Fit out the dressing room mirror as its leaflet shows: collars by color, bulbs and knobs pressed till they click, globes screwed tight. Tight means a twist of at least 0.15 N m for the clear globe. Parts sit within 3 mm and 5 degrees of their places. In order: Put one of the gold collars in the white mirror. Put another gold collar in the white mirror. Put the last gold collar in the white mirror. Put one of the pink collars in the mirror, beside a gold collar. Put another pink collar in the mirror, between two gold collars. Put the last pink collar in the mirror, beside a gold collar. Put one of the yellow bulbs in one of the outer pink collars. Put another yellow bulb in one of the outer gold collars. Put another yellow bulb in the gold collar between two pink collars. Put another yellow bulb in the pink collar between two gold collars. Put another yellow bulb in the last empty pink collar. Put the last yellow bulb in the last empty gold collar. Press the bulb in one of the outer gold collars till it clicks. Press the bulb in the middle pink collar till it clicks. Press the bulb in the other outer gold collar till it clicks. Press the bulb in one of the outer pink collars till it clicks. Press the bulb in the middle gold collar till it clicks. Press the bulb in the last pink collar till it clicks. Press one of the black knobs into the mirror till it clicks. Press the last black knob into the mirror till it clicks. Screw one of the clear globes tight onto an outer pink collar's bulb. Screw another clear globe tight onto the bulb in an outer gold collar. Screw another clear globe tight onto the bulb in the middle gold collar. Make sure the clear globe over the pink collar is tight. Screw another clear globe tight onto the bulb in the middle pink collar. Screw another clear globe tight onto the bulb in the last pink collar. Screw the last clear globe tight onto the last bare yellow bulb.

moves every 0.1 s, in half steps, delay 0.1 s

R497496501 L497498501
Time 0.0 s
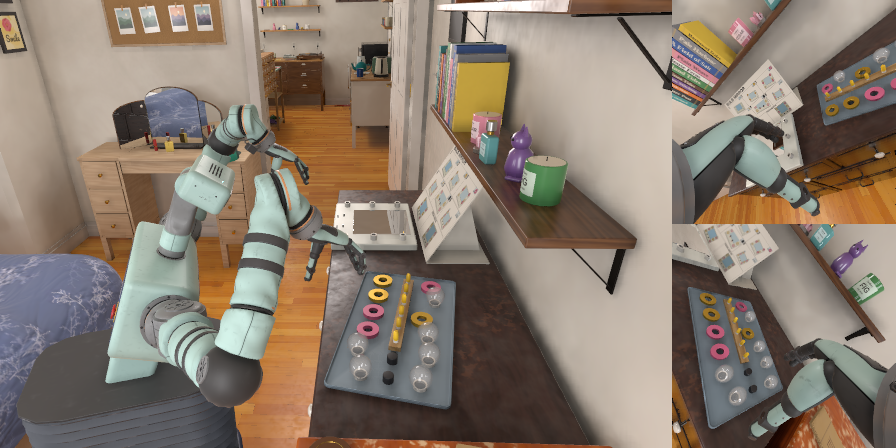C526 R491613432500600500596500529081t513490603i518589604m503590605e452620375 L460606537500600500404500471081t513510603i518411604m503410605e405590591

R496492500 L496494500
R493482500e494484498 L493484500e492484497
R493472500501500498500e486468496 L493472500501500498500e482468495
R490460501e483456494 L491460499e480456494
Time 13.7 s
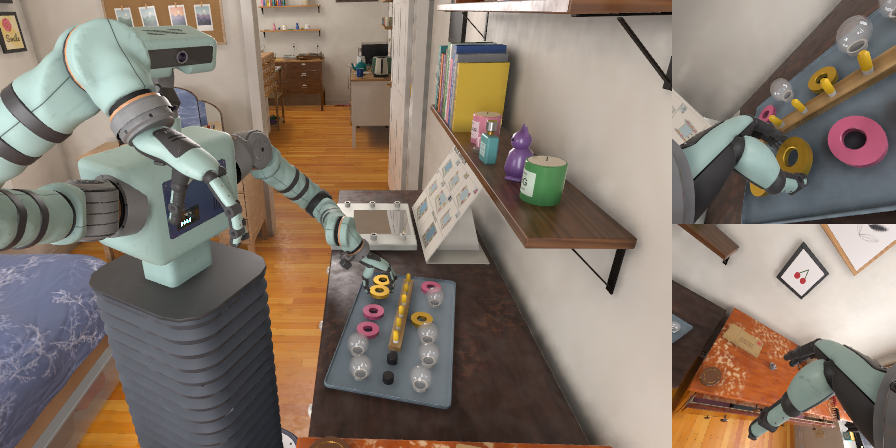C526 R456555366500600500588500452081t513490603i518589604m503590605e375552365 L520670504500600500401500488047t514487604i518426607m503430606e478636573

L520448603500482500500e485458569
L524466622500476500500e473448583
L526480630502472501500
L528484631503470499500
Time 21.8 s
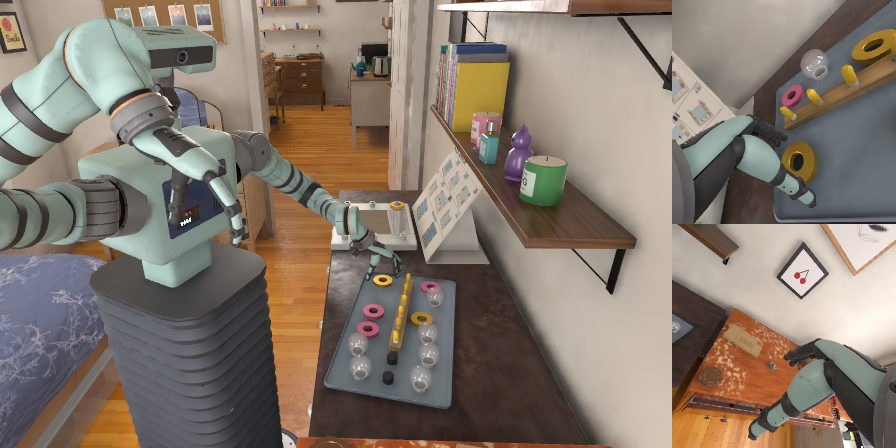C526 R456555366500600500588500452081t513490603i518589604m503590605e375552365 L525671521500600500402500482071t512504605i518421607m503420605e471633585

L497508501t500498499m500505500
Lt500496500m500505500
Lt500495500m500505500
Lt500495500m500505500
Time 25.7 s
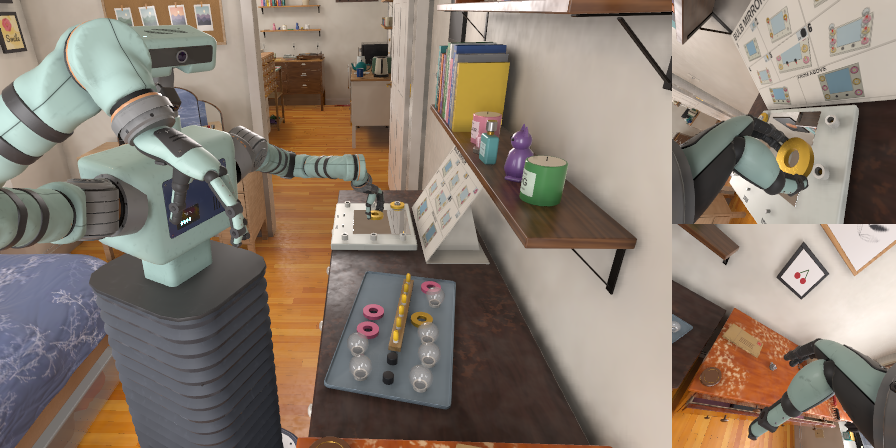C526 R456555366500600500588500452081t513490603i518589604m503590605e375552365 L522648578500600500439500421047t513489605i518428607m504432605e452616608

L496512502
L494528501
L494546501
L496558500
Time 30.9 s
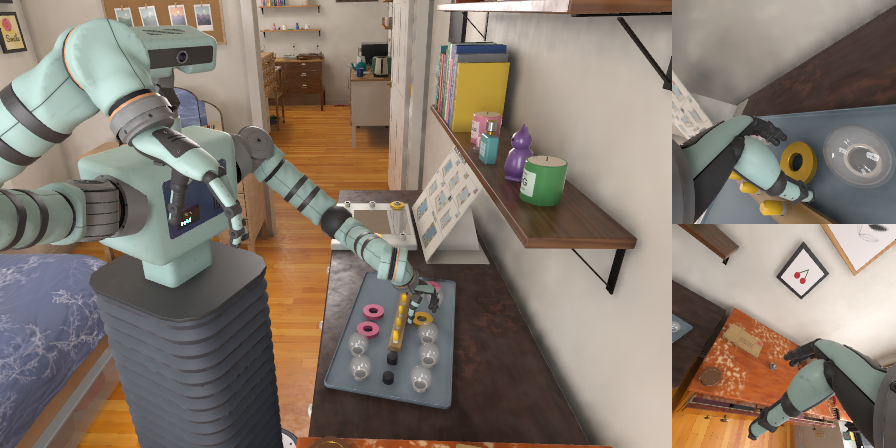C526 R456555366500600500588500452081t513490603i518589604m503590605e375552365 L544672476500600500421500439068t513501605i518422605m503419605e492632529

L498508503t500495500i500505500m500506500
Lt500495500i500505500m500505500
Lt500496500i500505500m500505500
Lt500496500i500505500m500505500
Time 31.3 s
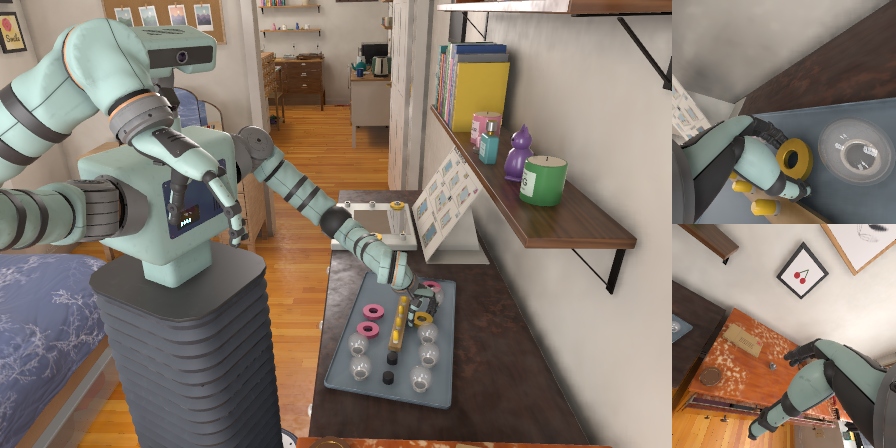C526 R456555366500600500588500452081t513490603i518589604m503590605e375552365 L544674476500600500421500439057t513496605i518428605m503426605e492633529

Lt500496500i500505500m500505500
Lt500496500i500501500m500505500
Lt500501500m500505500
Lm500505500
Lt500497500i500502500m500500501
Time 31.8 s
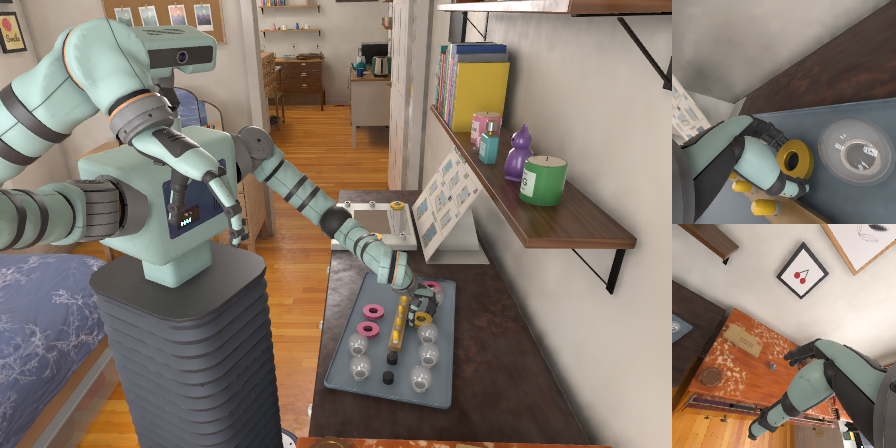C526 R456555366500600500588500452081t513490603i518589604m503590605e375552365 L544674476500600500421500439050t513494605i518430605m503432605e492633529

Lt500489500i500506500m500501500
Lt501482498i499510499m500502499
Lt501482498i499511499m500504499
Lt501482498i499512499m500506499
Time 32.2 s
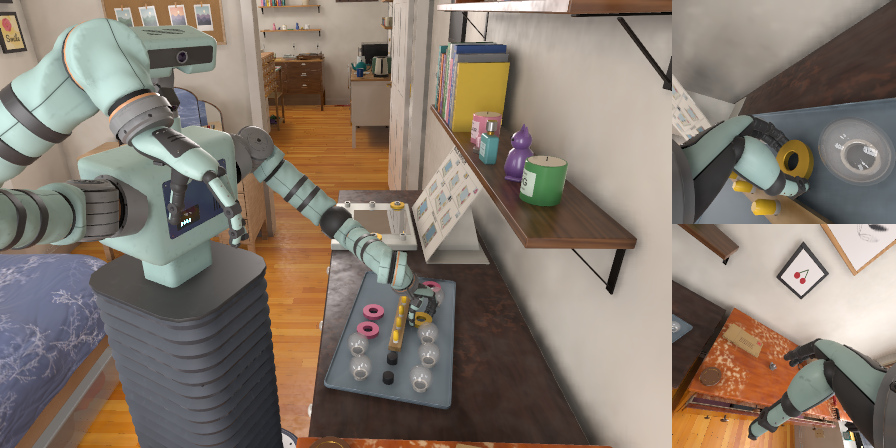C526 R456555366500600500588500452081t513490603i518589604m503590605e375552365 L544674476500600500421500439048t513492605i518431605m503432605e492633529

Lm501507499
L499494502
L499478502
L498456506500502500500e508492503
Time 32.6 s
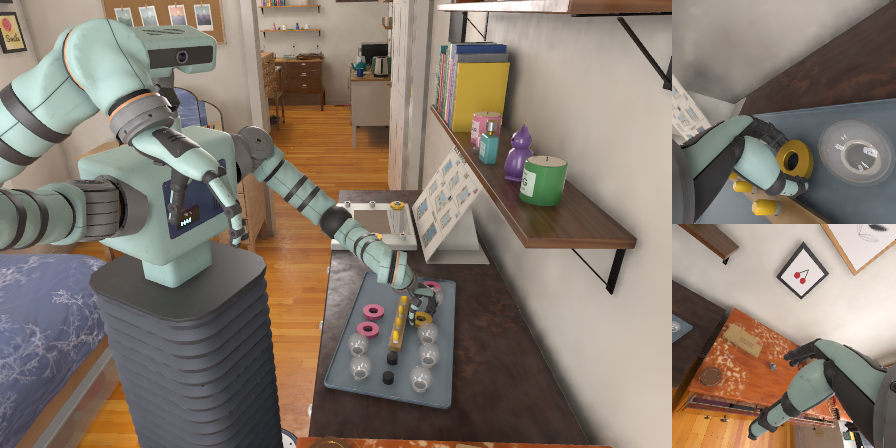C526 R456555366500600500588500452081t513490603i518589604m503590605e375552365 L544674476500600500421500439047t513491605i518431606m503432605e492633529

L499436528e507496519
L501424555500502500500
L502436589500504500500
L504458616500504500500e491510592
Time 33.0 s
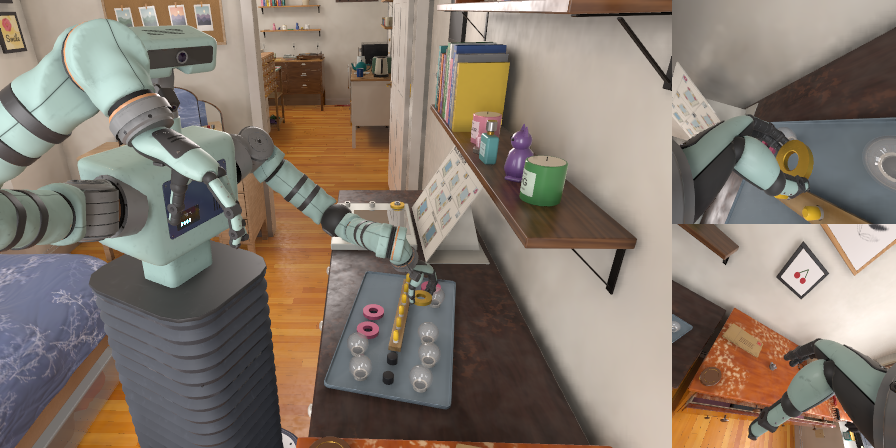C526 R456555366500600500588500452081t513490603i518589604m503590605e375552365 L544660484500600499420500441047t513492605i518432606m504432605e492633534

L503476630502506501500e490498612
L501488633502506501500e485486621
L497492631502506501500e477478625
L493492631502508501500
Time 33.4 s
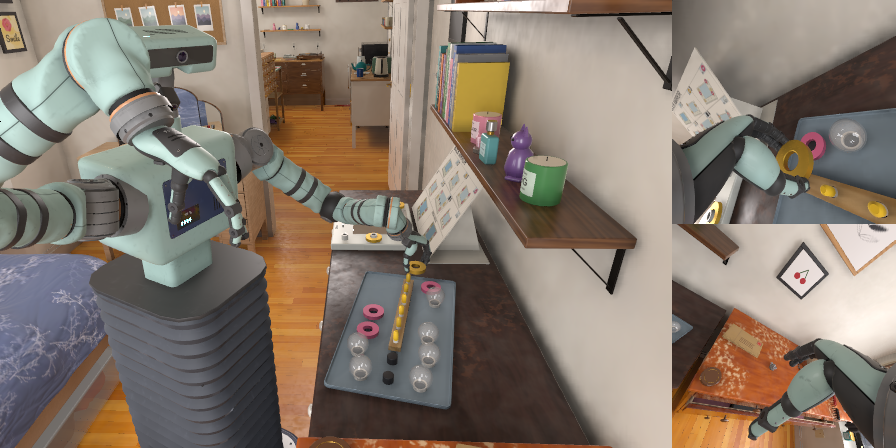C526 R456555366500600500588500452081t513490603i518589604m503590605e375552365 L545656512500600499417500444047t513492605i518432606m504432605e489633558

L488490630502508501500
L484490630502508501500
L479490629500508500500
L476490627500508500500
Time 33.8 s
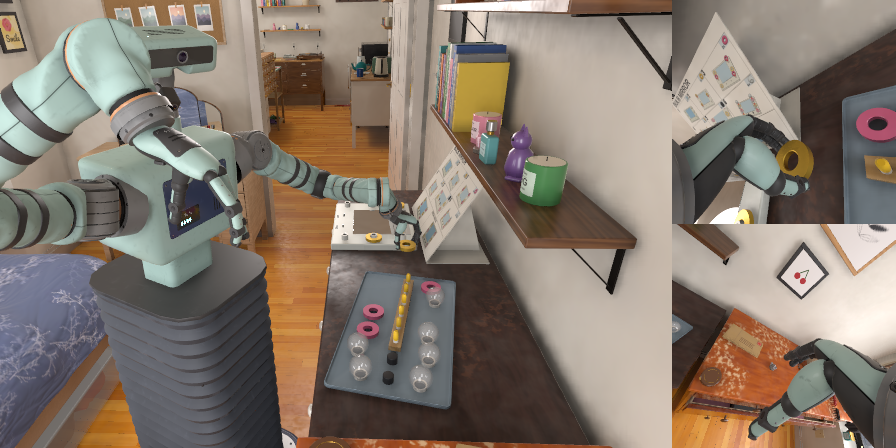C526 R456555366500600500588500452081t513490603i518589604m503590605e375552365 L542654540500600500413500450047t513492605i518432606m504432605e480625585

L471490624502508501500
L468490624502508501500
L465490622500508500500
L460492622501508498500
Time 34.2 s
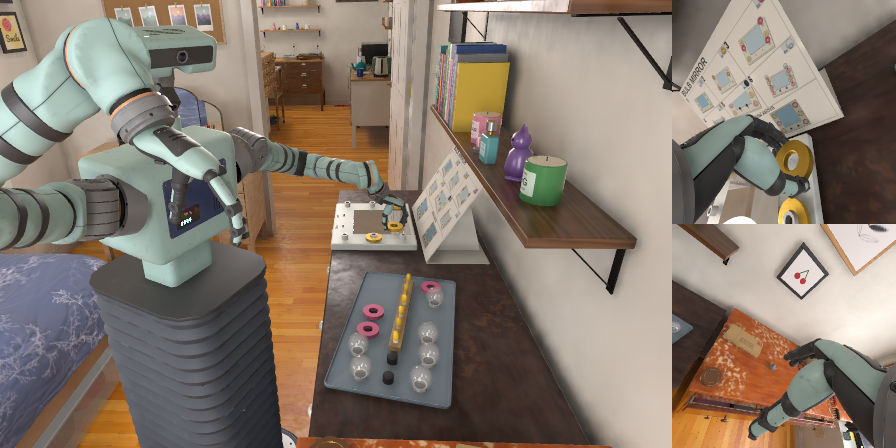C526 R456555366500600500588500452081t513490603i518589604m503590605e375552365 L536653568500600499410499456047t513492605i518432606m504432605e461614606

L456492621503508499500e398488530
L454492620502506501500
L451492621502506501500
L450492620503508499500
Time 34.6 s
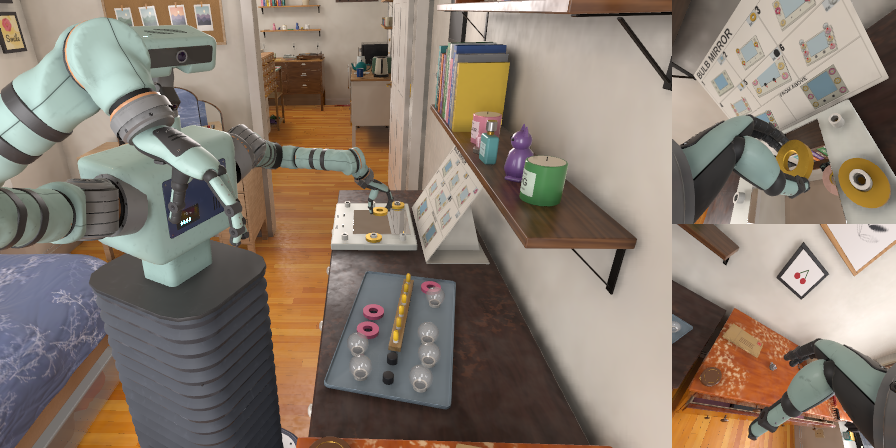C526 R456555366500600500588500452081t513490603i518589604m503590605e375552365 L529651592500600499408500461047t513492605i518432606m504432605e439609613

L446492618503508499500
L446492615502506501500
L444490614500506500500
L442490613500506500500e454508490
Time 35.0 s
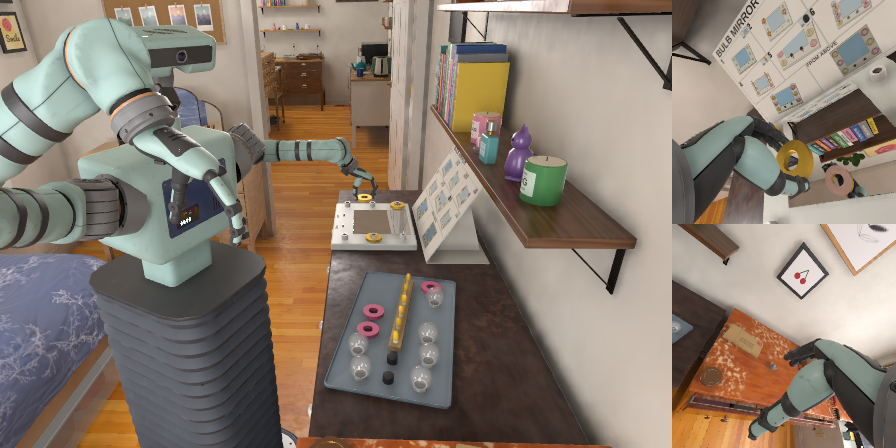C526 R456555366500600500588500452081t513490603i518589604m503590605e375552365 L516650621500600500406500467047t513492605i518432606m504432605e422606615

L443492604503506499500e469526485
L450494589503504499500e482516491
L461494565502502501500
L474494540502502501500
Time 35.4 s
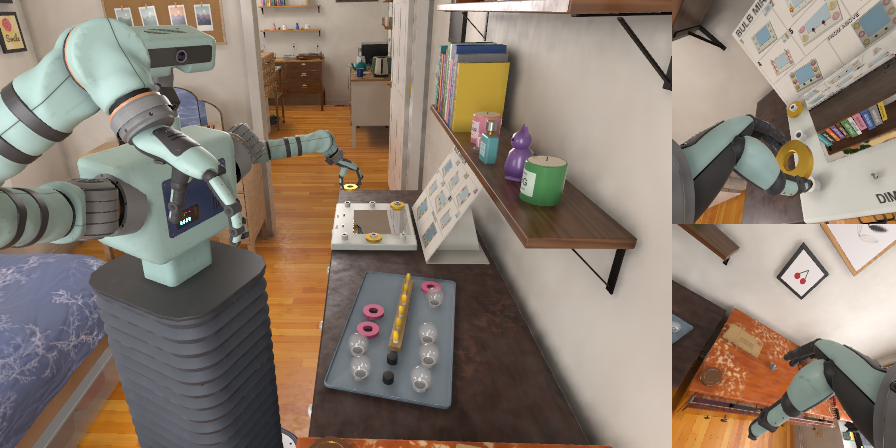C526 R456555366500600500588500452081t513490603i518589604m503590605e375552365 L505649643501600499404500471047t513492605i518432606m504432605e414608612

L488496519
hold
hold
hold
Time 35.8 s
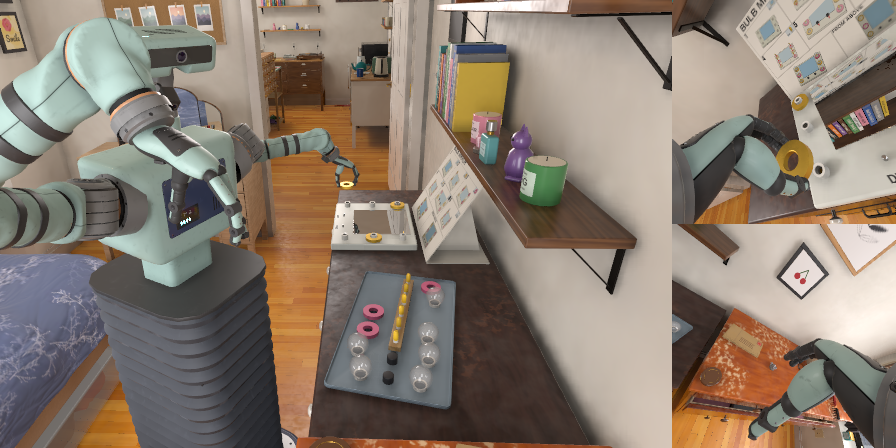C526 R456555366500600500588500452081t513490603i518589604m503590605e375552365 L502648647500600500404500471047t513492605i518432606m504432605e413607612

Lt499483498m500506499
hold
L501496498
hold
L499496497
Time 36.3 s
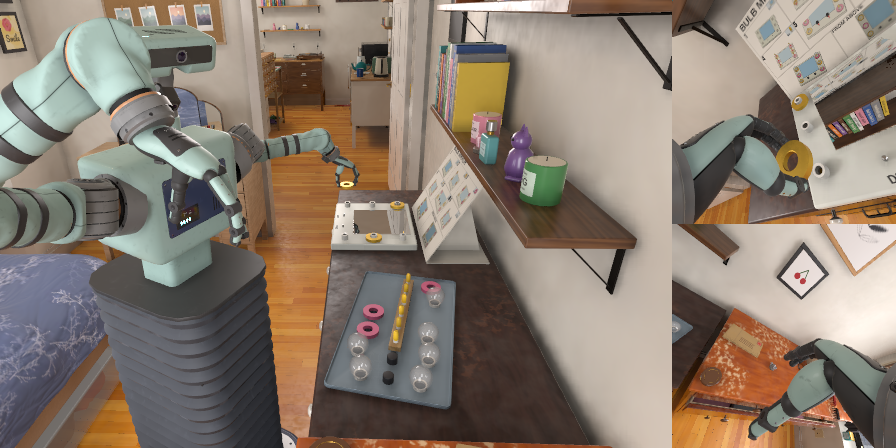C526 R456555366500600500588500452081t513490603i518589604m503590605e375552365 L502648647500600500404500471047t512491605i518432606m503432605e413607612

hold
hold
L500512500t502483498i500512498
L501530498
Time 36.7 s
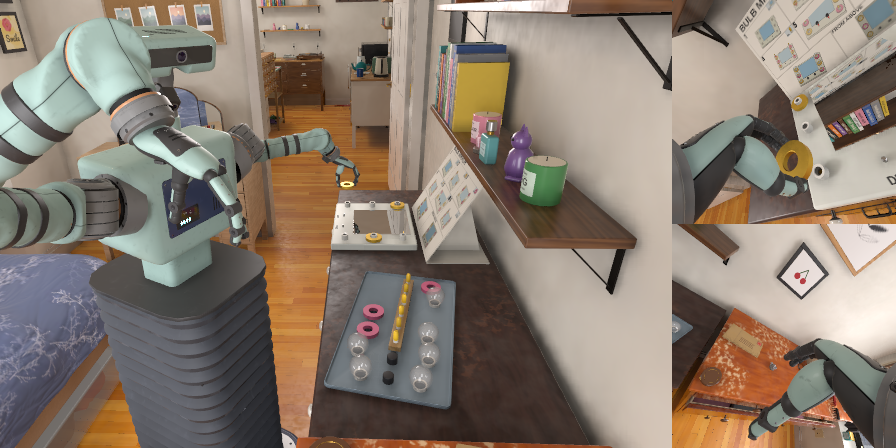C526 R456555366500600500588500452081t513490603i518589604m503590605e375552365 L503648646500600500404500471047t512491605i518432606m503432605e413607612

L501548498
L501558498498500499500
L500550500
L498536499
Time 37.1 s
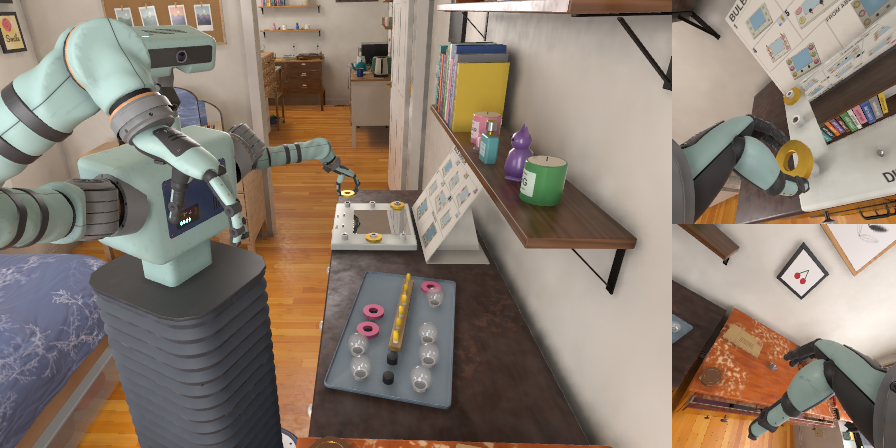C526 R456555366500600500588500452081t513490603i518589604m503590605e375552365 L503659646500600500404500471047t513492605i518432605m503432605e414613610

L498526499
L498520499
L498518499
L498516499
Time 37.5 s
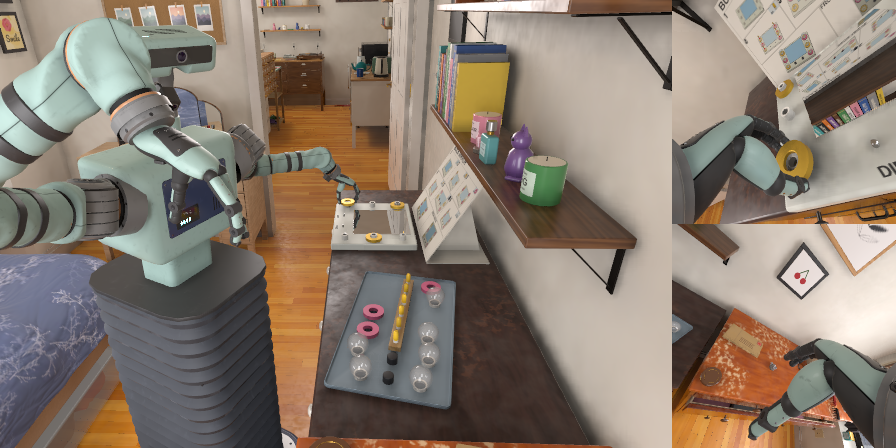C526 R456555366500600500588500452081t513490603i518589604m503590605e375552365 L503666646500600499404500471047t513492605i518432605m503432605e415617609

hold
hold
hold
Lt501491499i500506499m500503499
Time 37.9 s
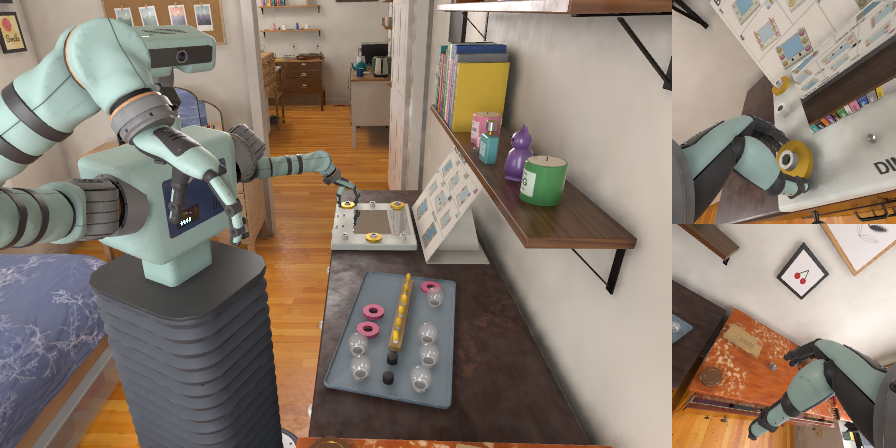C526 R456555366500600500588500452081t513490603i518589604m503590605e375552365 L503669646500600499404500471047t513492605i518432605m503432605e416619608

L498498499500498500500t501500500i500501500m500501500
L500498500500496500500t500501500i500499500m500499500
L500496500500496500500t500501500i500498500m500498500
L498496499500496500500t500501500i500498500m500497500
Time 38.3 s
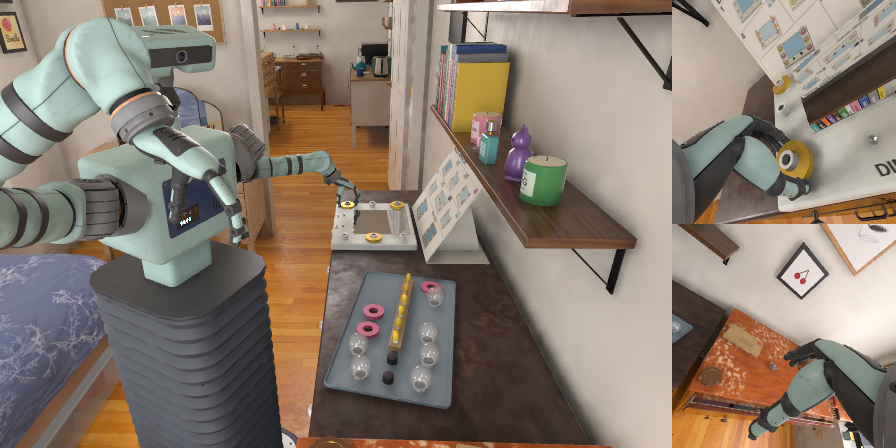C526 R456555366500600500588500452081t513490603i518589604m503590605e375552365 L503669646500600499405500469050t513494604i519431605m503432605e416619608

Lt500502500i500497500m500497500
L498494499t500508500i500492500m500491500
L498488499t500512500i499487500m500486500
L500472500t500514499i499485500m500484500
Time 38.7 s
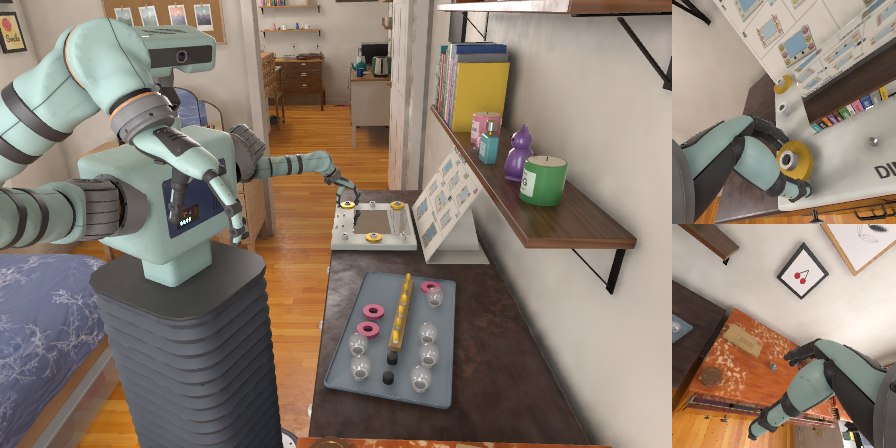C526 R456555366500600500588500452081t513490603i518589604m503590605e375552365 L503669646500600499405500468056t513496605i519427605m503428605e416619608

L502458497t500509499e496486507
L515450472
L534448443
L550464418
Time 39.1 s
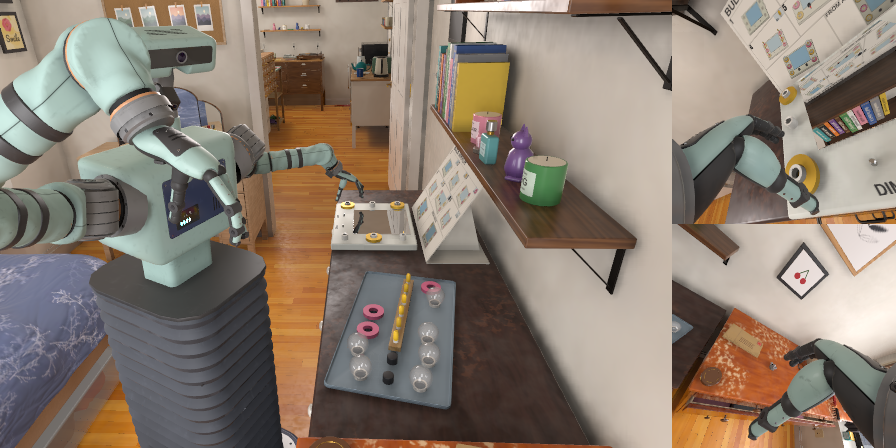C526 R456555366500600500588500452081t513490603i518589604m503590605e375552365 L506660642500600500405500468081t512509604i518412605m503412605e415616609

L560482398
L564492392e543516499
L564496392e554520497
L562498392498502499500e560520495
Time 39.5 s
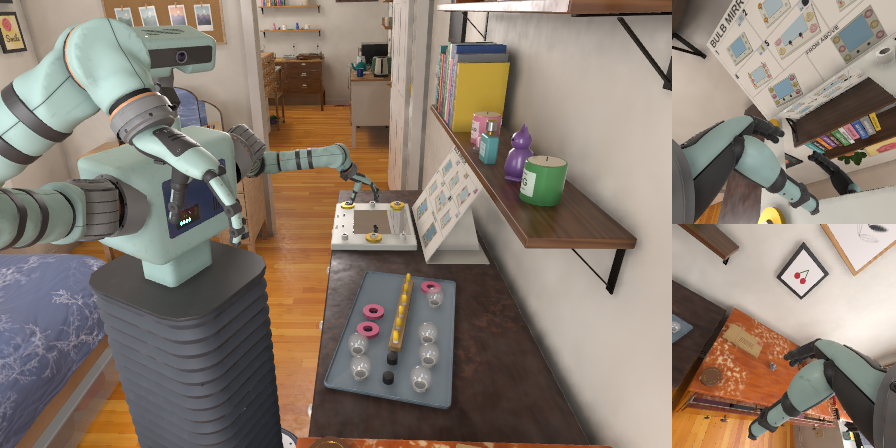C526 R456555366500600500588500452081t513490603i518589604m503590605e375552365 L519656620500600500405500468081t512509604i518412604m503412605e422615611

L558498390e566520493
L554498390500502500500e571518489
L552496388e575518483
L549496386
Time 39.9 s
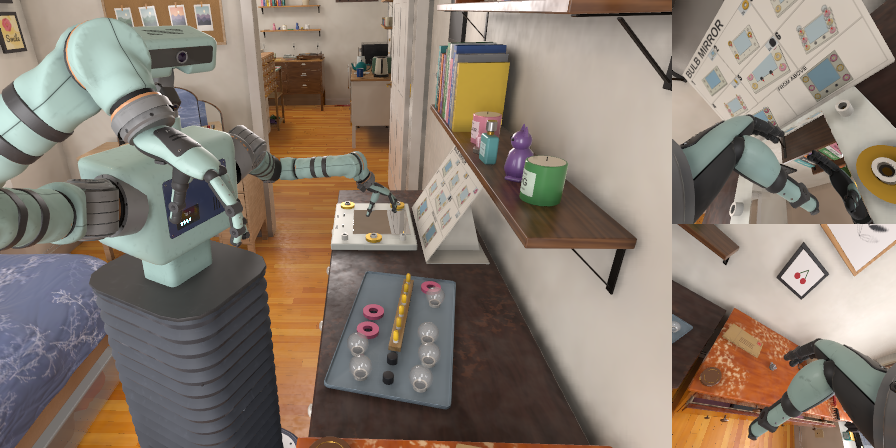C526 R456555366500600500588500452081t513490603i518589604m503590605e375552365 L532657595500600500405500469081t512509604i518412604m503412605e436620609

L545498384
L544498383498502499500
L541498384
L536496383500502500500
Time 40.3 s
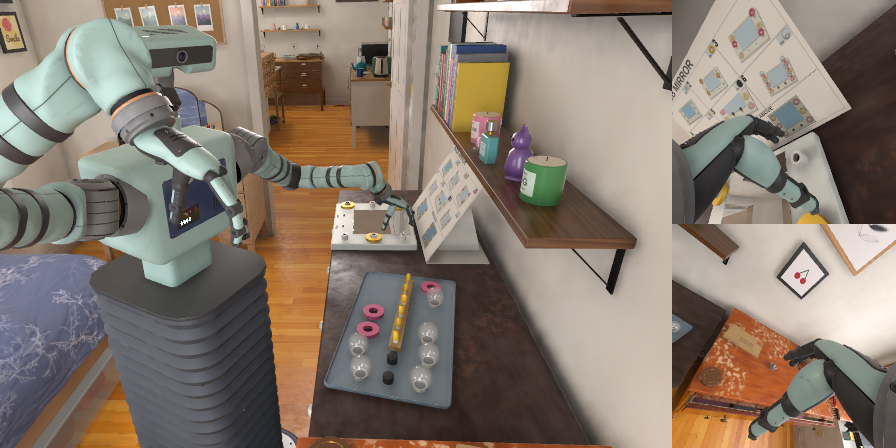C526 R456555366500600500588500452081t513490603i518589604m503590605e375552365 L541657573500600500405500469081t512509604i518412604m503412605e455624602

L533496381
L531498380498502499500
L528498378
L525500379497502501500
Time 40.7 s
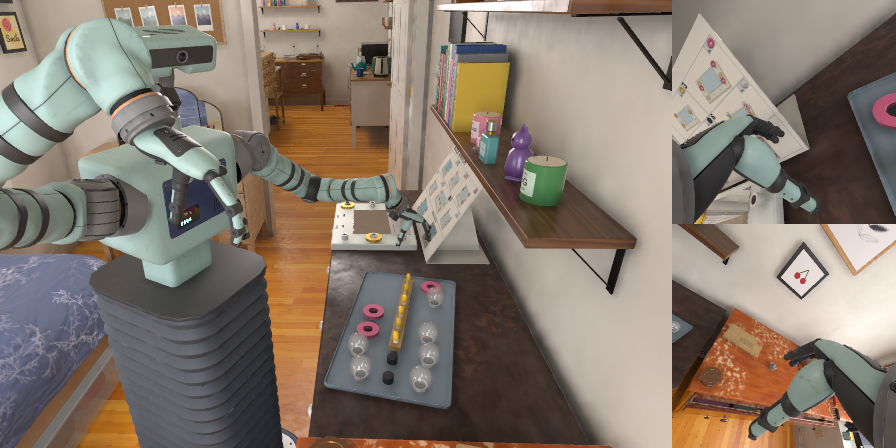C526 R456555366500600500588500452081t513490603i518589604m503590605e375552365 L550657543500600501405500470081t512509604i518412604m503412605e472630588

L523502382
L521510392500502500500
L519518408
L510524440
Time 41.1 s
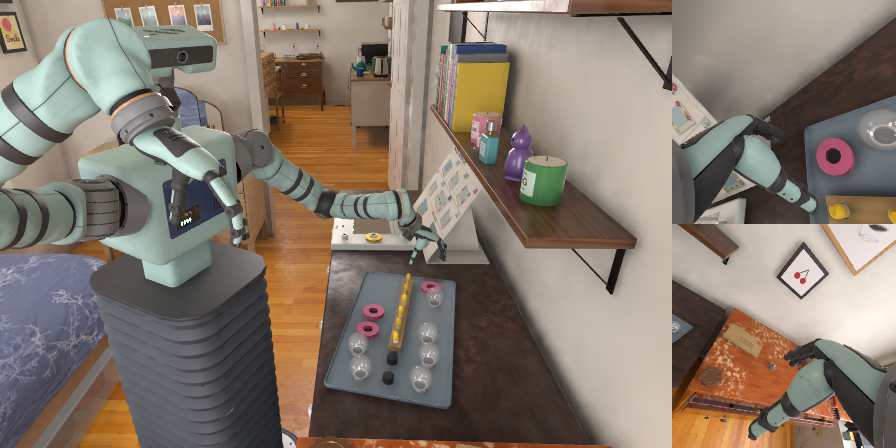C526 R456555366500600500588500452081t513490603i518589604m503590605e375552365 L556660517499600501404500471081t512509604i518412605m503412605e484634567

L504524472
L500514493
L497504501
hold
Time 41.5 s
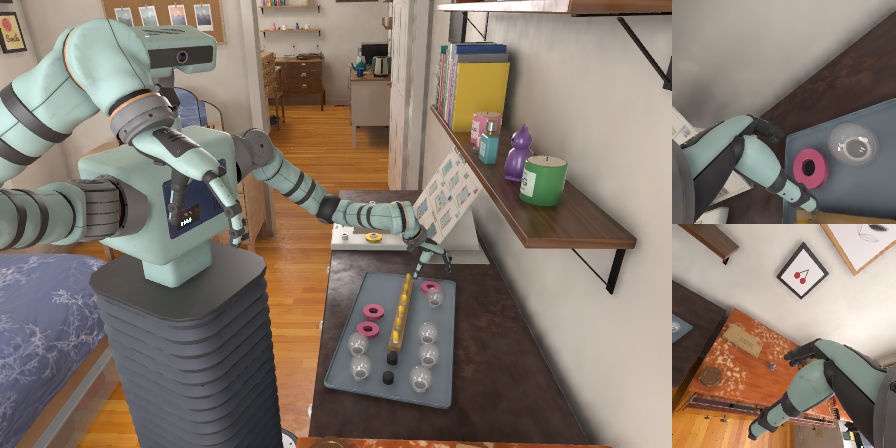C526 R456555366500600500588500452081t513490603i518589604m503590605e375552365 L557664511500600501404500471081t512510604i518412605m503412605e486636560

L499498502
hold
hold
L498496503
hold
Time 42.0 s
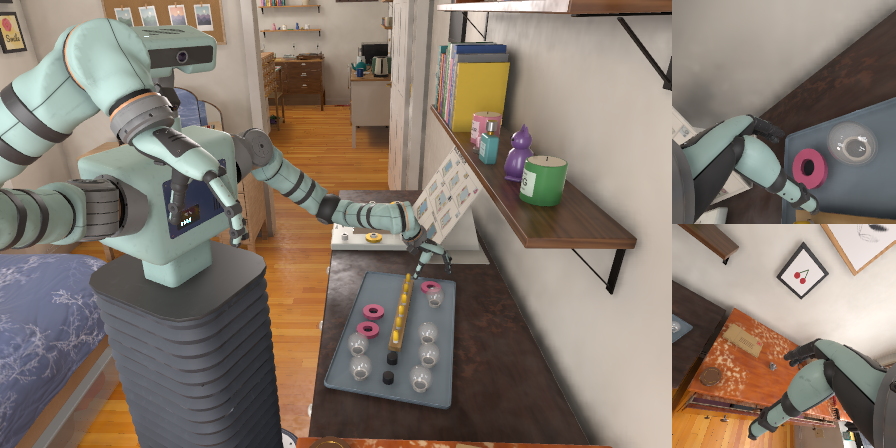C526 R456555366500600500588500452081t513490603i518589604m503590605e375552365 L557664511500600500404500471081t512509604i518412605m503412605e486636560

L498498503
hold
hold
hold
L499512502t500496501i500508501m500505500
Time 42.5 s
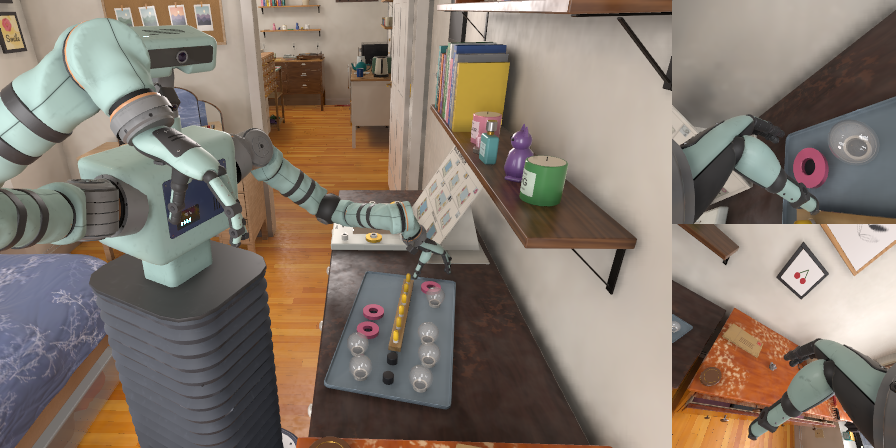C526 R456555366500600500588500452081t513490603i518589604m503590605e375552365 L557664511500600500404500471081t512510604i518412605m503412605e486636560

L497528501
L497534501t500494501
L499532502t500494500i500504500m500505500
L499526502i500504500m500505500
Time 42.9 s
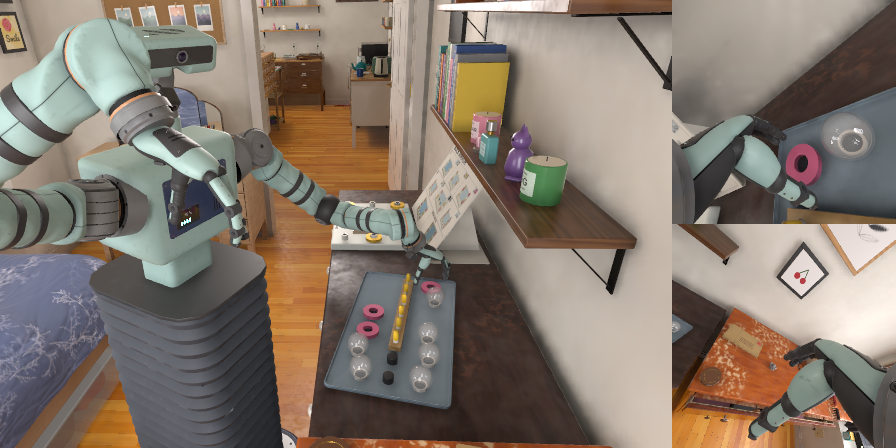C526 R456555366500600500588500452081t513490603i518589604m503590605e375552365 L557670511500600500404500471075t513505605i518420606m503416605e485637560

L499518502t500496500i500504500m500505500
L497508501t500496500i500504500m500505500
Lt500495500i500504500m500505500
Li500504500m500505500
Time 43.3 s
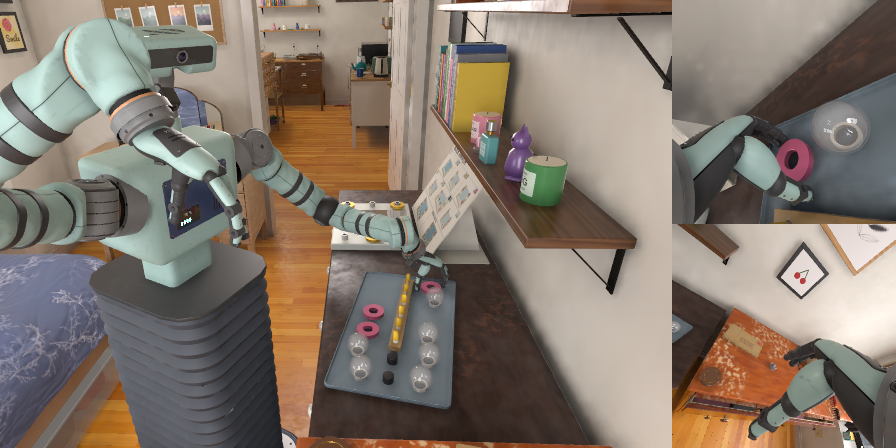C526 R456555366500600500588500452081t513490603i518589604m503590605e375552365 L557674511500600500404500471066t513500605i518424606m503421605e484637560

Lt500496500i500504500m500505500
Lt500496500i500504500m500505500
Lt500495500i500504500m500505500
Li500505500m500505500
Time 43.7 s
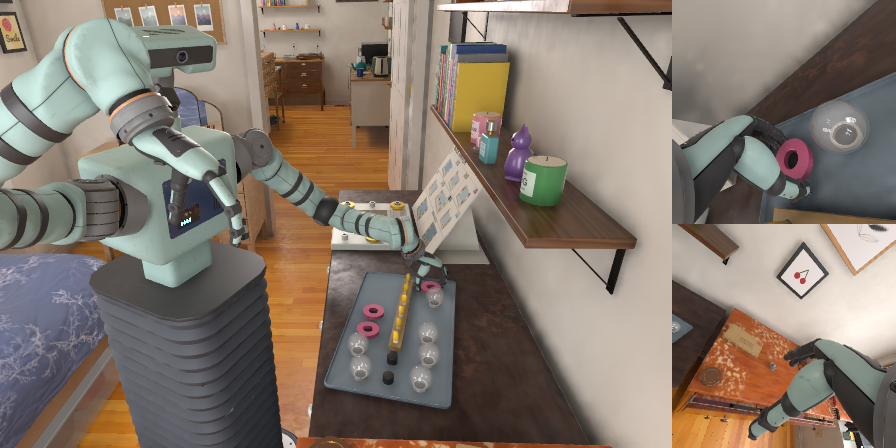C526 R456555366500600500588500452081t513490603i518589604m503590605e375552365 L557674511500600500404500471054t513495605i518429605m503428605e484638560

Lt500496500i500505500m500505500
Lt500501500i500499500m500505500
Lm500505500
Lt500495500i500503500m500501500
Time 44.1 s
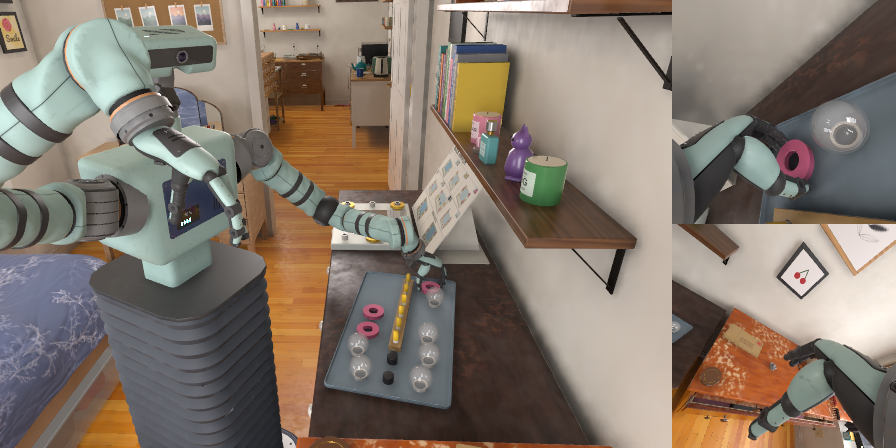C526 R456555366500600500588500452081t513490603i518589604m503590605e375552365 L557674511500600500404500471050t513494605i518431606m503433606e484638560

Lt501487499i500508499m500502499
Lt501481498i500512499m500503499
Lt501482498m500505499
L499494502t501482498i499512499m500507499
L499476502i499512498
L498454506
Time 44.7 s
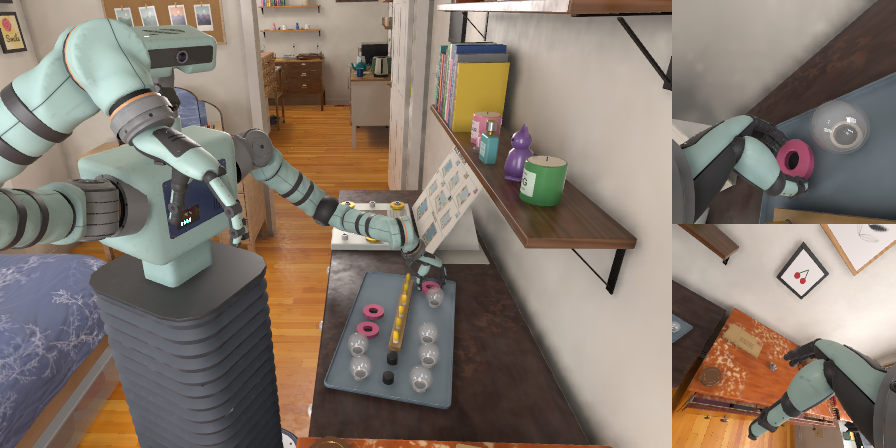C526 R456555366500600500588500452081t513490603i518589604m503590605e375552365 L557674511500600500404500471047t513491604i518432606m503433605e484637560

L494432527e505486522
L489418555
L483430586500500500500
L480450613
